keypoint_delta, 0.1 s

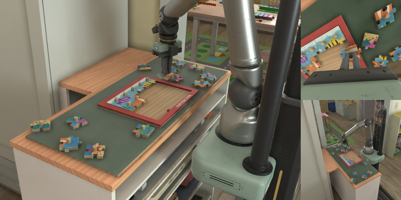R 79 563 1330, 0 100 1, 80 -1 61, 11. Base. Camera 643, 1 46 89, 100 -3 0

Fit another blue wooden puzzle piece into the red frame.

R477500473506500512495500485 B500500500
